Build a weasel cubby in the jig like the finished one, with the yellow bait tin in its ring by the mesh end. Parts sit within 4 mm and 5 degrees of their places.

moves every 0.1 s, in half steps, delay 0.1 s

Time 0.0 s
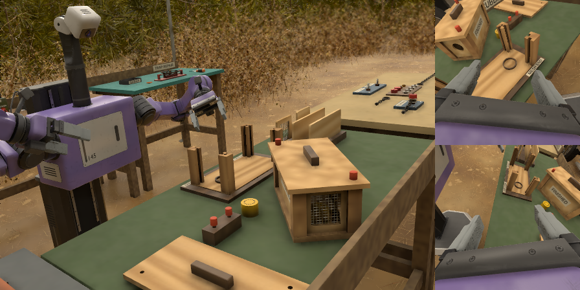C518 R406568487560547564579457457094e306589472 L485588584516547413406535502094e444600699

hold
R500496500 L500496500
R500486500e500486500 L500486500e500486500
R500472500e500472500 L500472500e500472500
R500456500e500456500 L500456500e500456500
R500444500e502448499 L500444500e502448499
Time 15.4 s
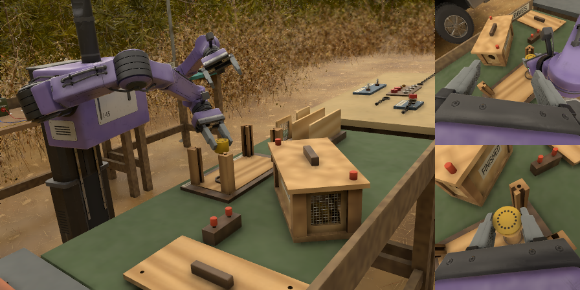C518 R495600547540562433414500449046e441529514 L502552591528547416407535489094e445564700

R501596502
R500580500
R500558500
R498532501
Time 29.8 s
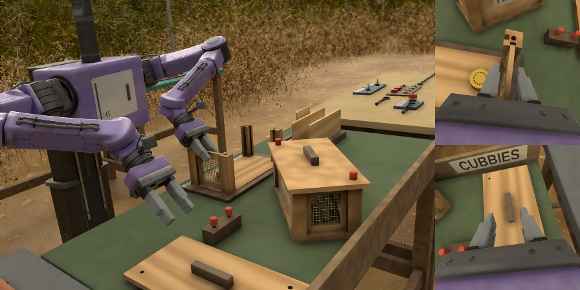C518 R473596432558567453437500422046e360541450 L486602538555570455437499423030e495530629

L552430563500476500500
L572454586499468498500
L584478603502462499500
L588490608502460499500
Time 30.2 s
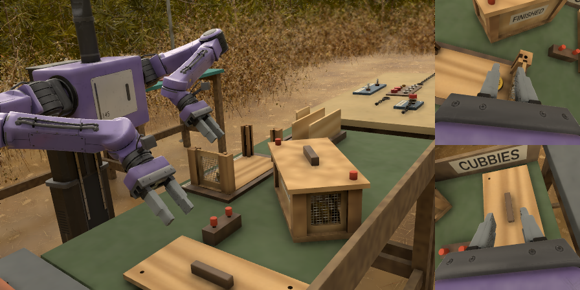C518 R473596432558567453437500422046e360541450 L494590547560570461446499416030e493524641

L588498610502460499500
L586502611499460498500
L586504611499458498500
L586506611500458500503
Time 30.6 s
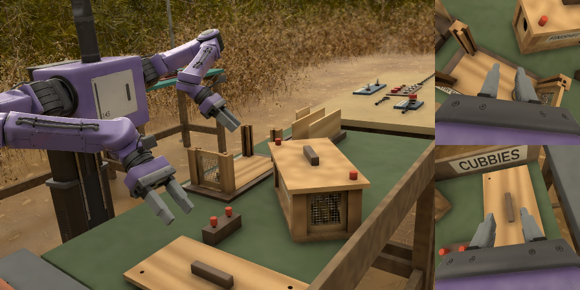C518 R473596432558567453437500422046e360541450 L509589566568570477468500405030e489525657

L587506613502458499500
L586506611502458499500
L584506611502458499500
L584506611502458499500
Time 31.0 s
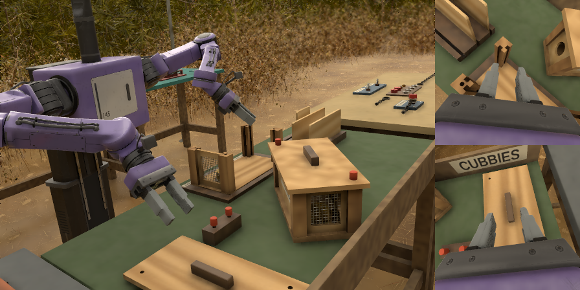C518 R473596432558567453437500422046e360541450 L524590586571570494493500400033e484529670

L584506611502460499500
L584506611501460497500
L584506611501458497500
L582506612501458497500
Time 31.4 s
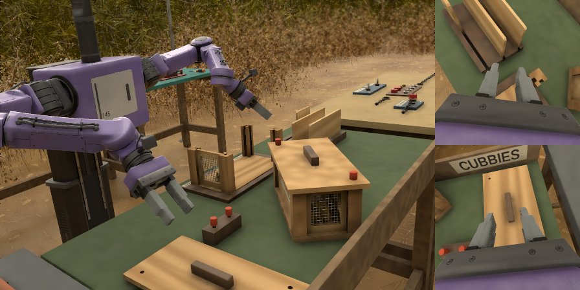C518 R473596432558567453437500422046e360541450 L539591605570570512517500401033e480532677

L582506610502458499500
L582506610500460500503
L580506611500460500500
L580504611502460499500
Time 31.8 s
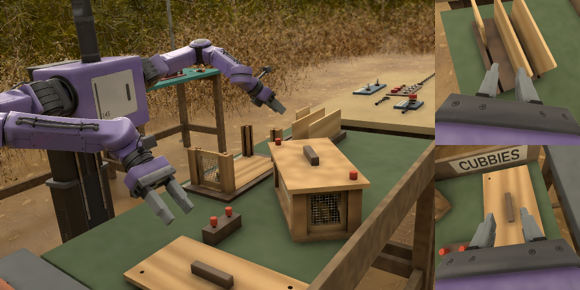C518 R473596432558567453437500422046e360541450 L554592625565570530541500409036e478534680

L580504611502460499500
L579504609501460497500
L576504604501462497500
L571504595501464497500
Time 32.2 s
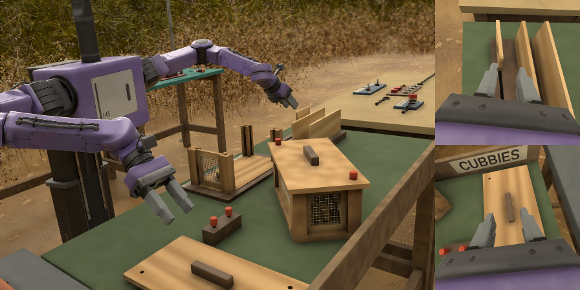C518 R473596432558567453437500422046e360541450 L568592644556570545562500422036e480535678

L556504575502472499500
L541502554502480499500
L522500529502490499500
hold
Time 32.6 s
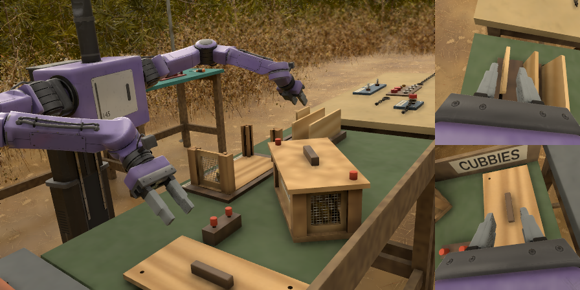C518 R473596432558567453437499422046e360541450 L579593659547570555576500435036e484535672

L501500502499498498500
hold
L500500500
L503502501
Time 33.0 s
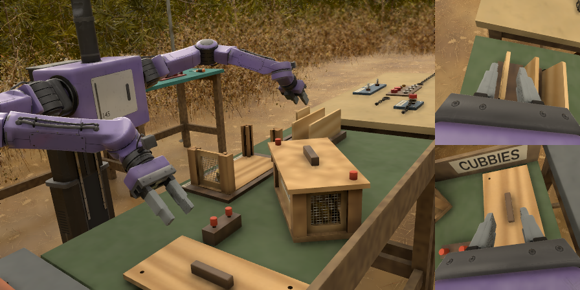C518 R473596432558567453437500422046e360541450 L580593660546569556577500437036e485535671

L506518506
L508538512
L511554515
L511558513
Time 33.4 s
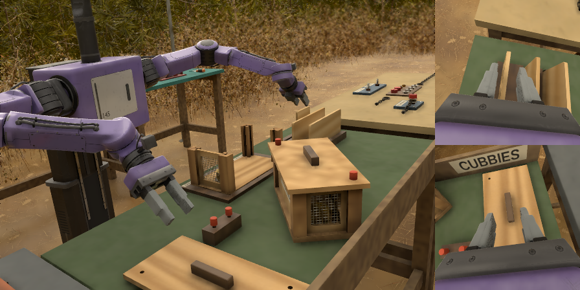C518 R473596432558567453437500422046e360541450 L580595661546569556578500437036e485536671

L507554508e508528493
L503544503
L501528502
hold
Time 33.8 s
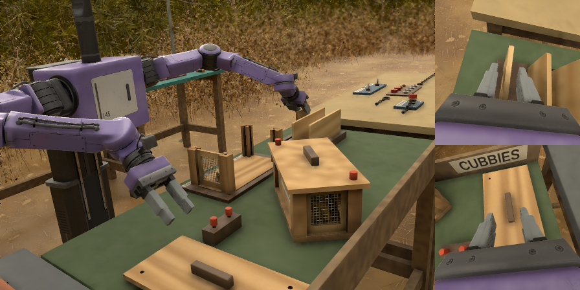C518 R473596432558567453437500422046e360541450 L582606663546569556578500437036e487540669

hold
L498500501500500500464
hold
hold
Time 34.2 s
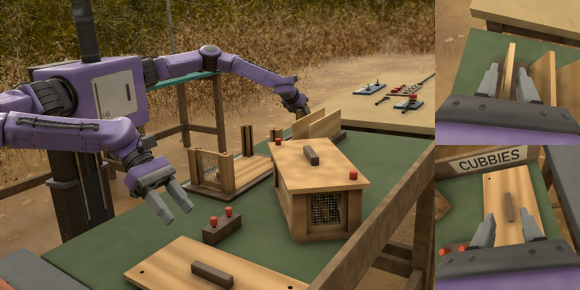C518 R473596432558567453437500422046e360541450 L582607663546569556577500437022e487541669

L500500500
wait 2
L500478500
L499456498
L492432488500506500500
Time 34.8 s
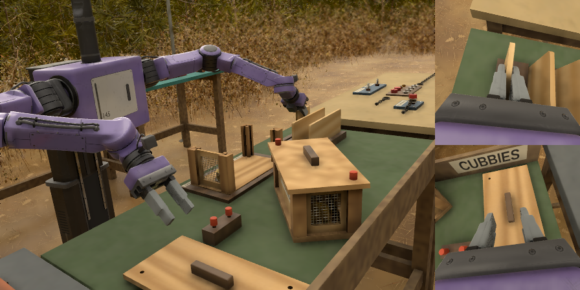C518 R473596432558567453437499422046e360541450 L582606663546569556577500437012e487541669

L482424476500516500500
L466434459500528500500
L456450447500536500500
L450466436500542500500
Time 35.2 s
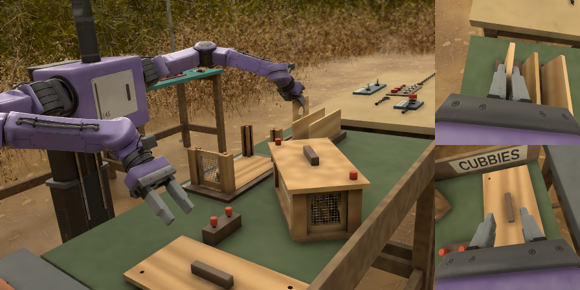C518 R473596432558567453437500422046e360541450 L579595659550569552572500431012e483537675

L449470432500544500500
L449472432500544500500
L448472431500544500500
L446474431500544500500
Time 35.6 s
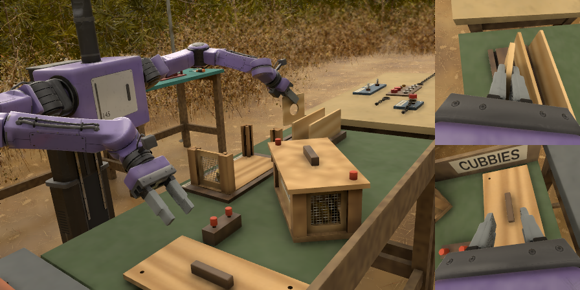C518 R473596432558567453437500422046e360541450 L570589648562569537551500414012e475538684

L446474431500544500500
L447474433500544500500
L446472431500544500500
L444472432500544500500
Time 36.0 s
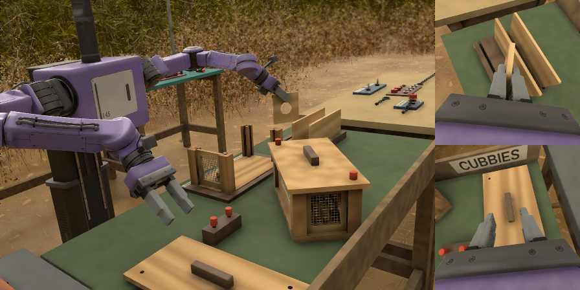C518 R473596432558567453437500422046e360541450 L559583634571569517523500403012e469541690

L444472430500544500500
L444472432501544502500
L444472432500546500500
L442472432500546500500
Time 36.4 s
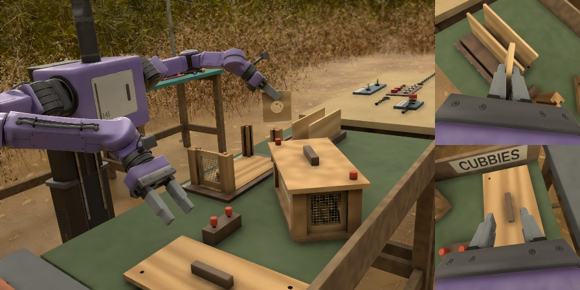C518 R473596432558567453437500422046e360541450 L549578622572569497496500400012e464545693

L442474431500544500500
L442474431500544500500
L442474431500544500500
L441474433498544501500
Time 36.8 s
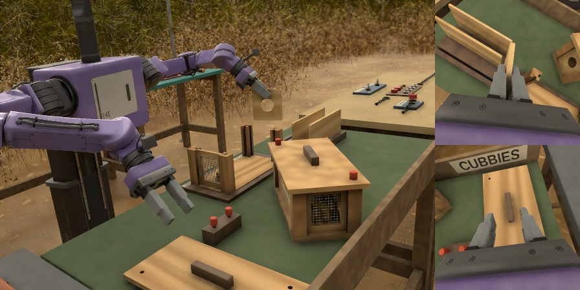C518 R473596432558567453437500422046e360541450 L539573609569569478469501405012e462547695

L441476433499544503500
L442480437501542502500
L447488441500540500500
L462504460500528500500
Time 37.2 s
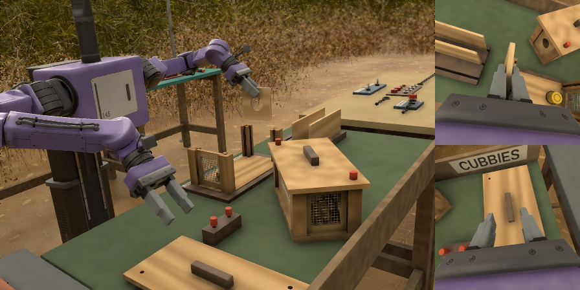C518 R473596432558567453437500422046e360541450 L528569598560569460445500417012e461546695

L477518476498516501500
L491520492
hold
hold
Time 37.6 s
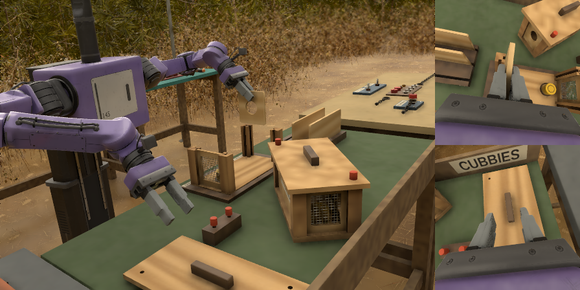C518 R473596432558567453437500422046e360541450 L524572593556569454437500423012e461547695

L500500500
hold
L504500499
L517504501
L530508501
L538508500
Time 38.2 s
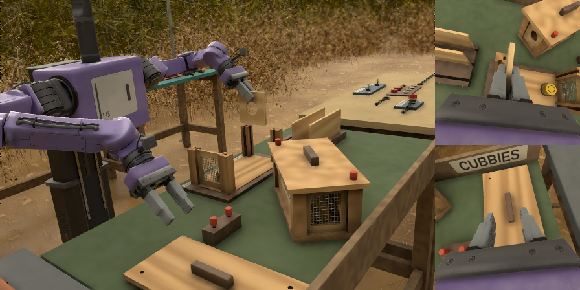C518 R473596432558567453437500422046e360541450 L525572593556569454437500422012e462546695

L535508499
L523506499
L509508501
L500510500
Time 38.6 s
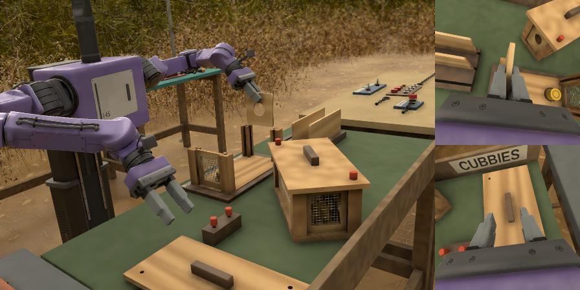C518 R473596432558567453437500422046e360541450 L531574593556569454437499422012e464544693

L498514501
L500518500
L500520500
L500516500
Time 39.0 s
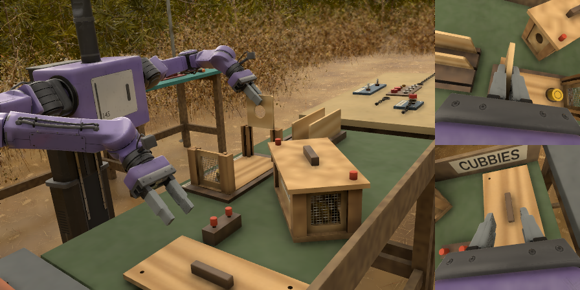C518 R473596432558567453437500422046e360541450 L532576593556569454437500422012e464545693

hold
hold
hold
L500518500
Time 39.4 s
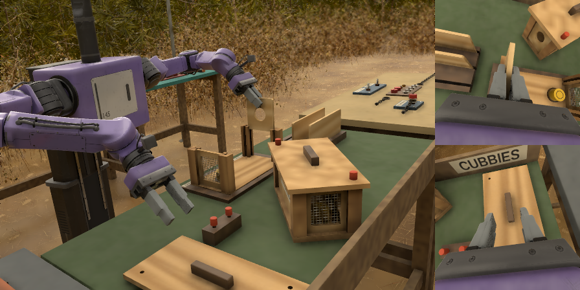C518 R473596432558567453437500422046e360541450 L532578593556569454437500422012e464545694

L500538500
L500566500
L500580500
L498590501
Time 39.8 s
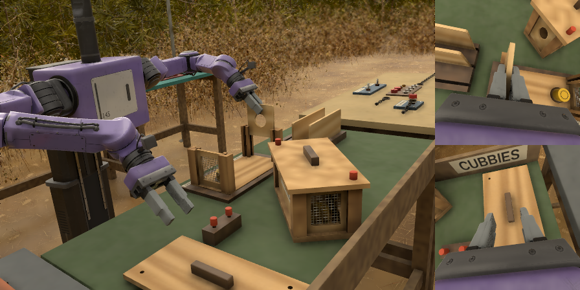C518 R473596432558567453437500422046e360541450 L532586593556569454437500422012e464546694

L498586501
L498572501
L500556500
L501540502
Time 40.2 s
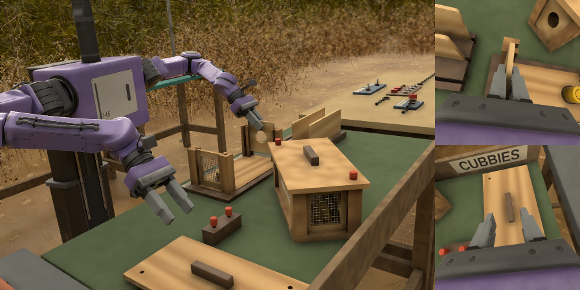C518 R473596432558567453437500422046e360541450 L532600593556569454437500422012e465546693

L500530500502500499518
L498518501
hold
hold
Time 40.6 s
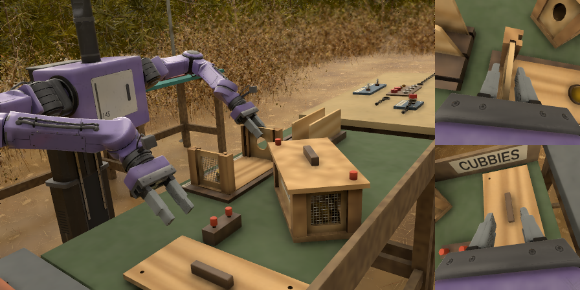C518 R473596432558567453437500422046e360541450 L531605593556569455437500422030e466546692

hold
hold
L500476500
L503452501500498500500
L514432506500492500500
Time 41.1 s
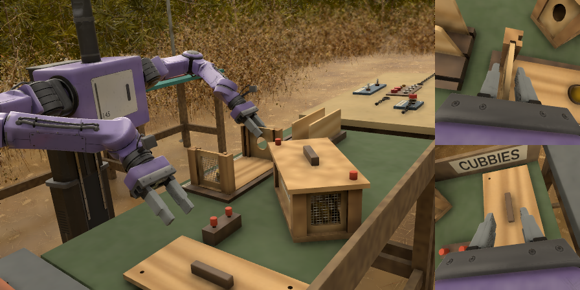C518 R473596432558567453437500422046e360541450 L532603593556569455437500422030e466546692

L528432514500482500500
L550450524500470500500
L565474532500460500500
L575492537500456500500
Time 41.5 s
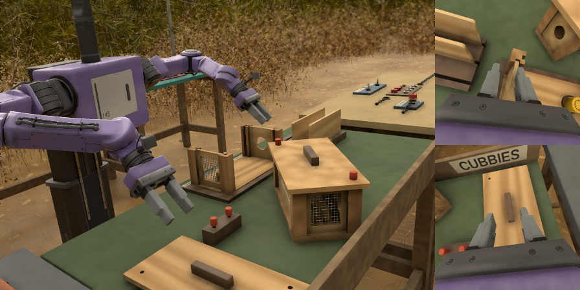C518 R473596432558567453437500422046e360541450 L537593596561569462447500415030e466545692

L576498539499454498503
L576500539499454498500
L574500539500452500500e538474462
L574500539500452500500e541480457
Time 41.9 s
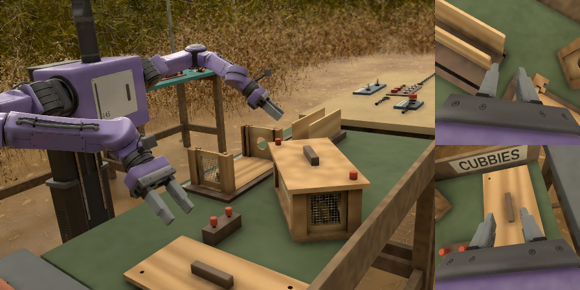C518 R473596432558567453437500422046e360541450 L549592602569569478469500405033e472539687

L574500539500452500500e542480453
L571502538502454499500
L571502538502454499500
L569500539500454500500
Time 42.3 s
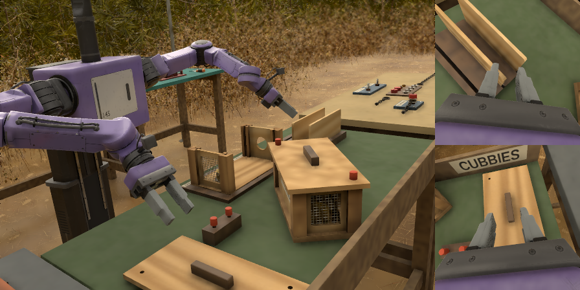C518 R473596432558567453437499422046e360541450 L564593610572569501502500400033e479535679

L569500539500452500500
L569500539500452500500
L569502539502452499500
L570500540502454499500
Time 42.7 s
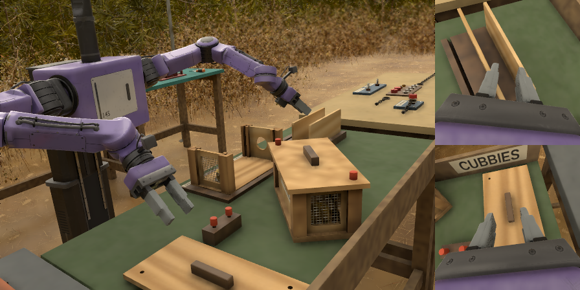C518 R473596432558567453437499422046e360541450 L577593617568569522531500405033e486532668

L567500539502454499503
L567500539499454498500
L565500538499454498500
L564500536500454500500
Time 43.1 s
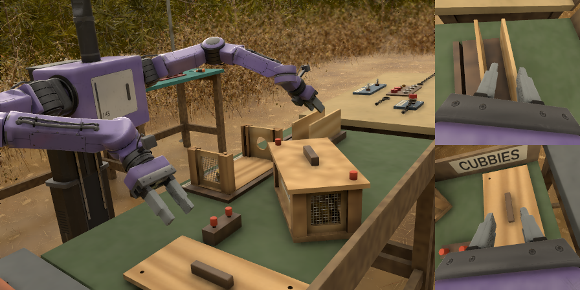C518 R473596432558567453437500422046e360541450 L589593624559569541557500418036e492533654

L559500533500458500500
L548500526502466499500
L533500519502478499500
L516500510502488499500
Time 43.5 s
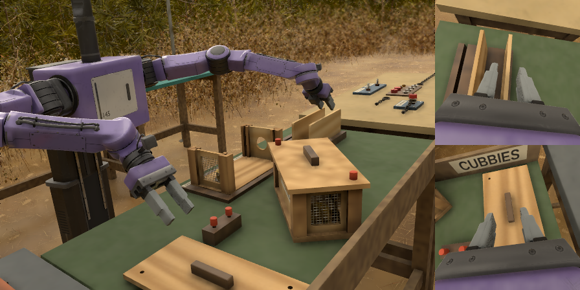C518 R473596432558567453437499422046e360541450 L598593629548569554574500433036e497540634

hold
L501500502
hold
hold
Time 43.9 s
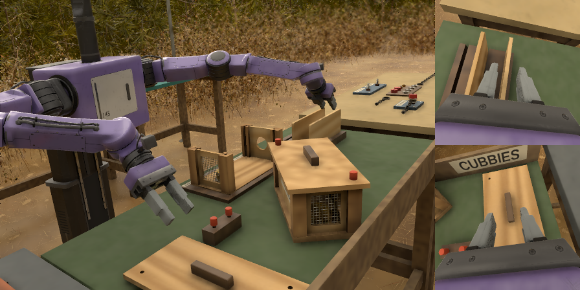C518 R473596432558567453437500422046e360541450 L600593630545569557578501437036e497544627

L496520495
L492538488
L489556485
L489558487497502499500
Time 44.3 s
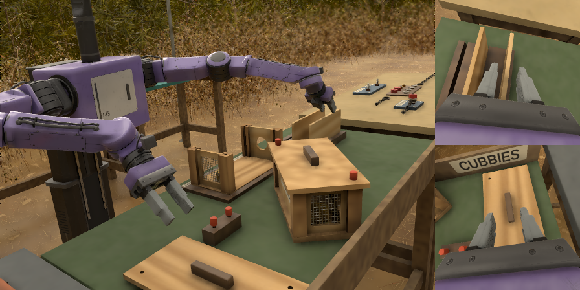C518 R473596432558567453437500422046e360541450 L600597629546569557578501437036e497545627

L493556492
L495544497
L497528499500500500500
L499512498
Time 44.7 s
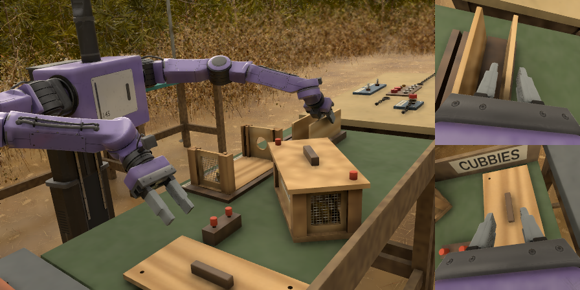C518 R473596432558567453437500422046e360541450 L598606628546569556577500436036e497549627

hold
L499500498500500500464
hold
hold
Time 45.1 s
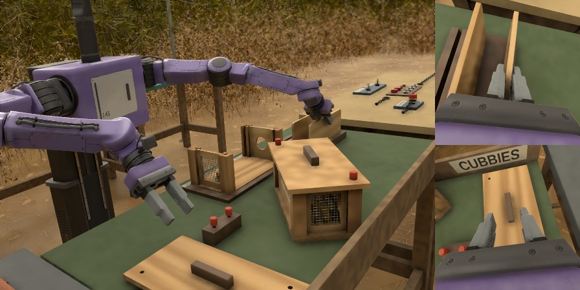C518 R473596432558567453437500422046e360541450 L598607627546569556577500436013e497550626

hold
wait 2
L501478502
L498454501
L492422494
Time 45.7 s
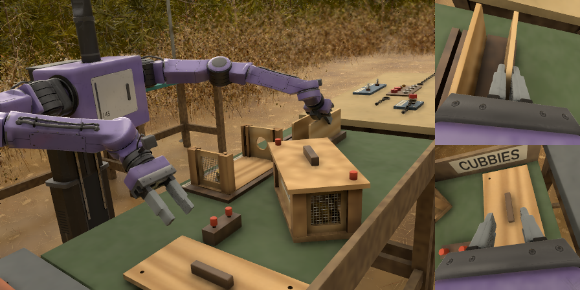C518 R473596432558567453437499422046e360541450 L598606627546569556577500436013e497550627

L479402481
L461400462
L439414442
L424434426
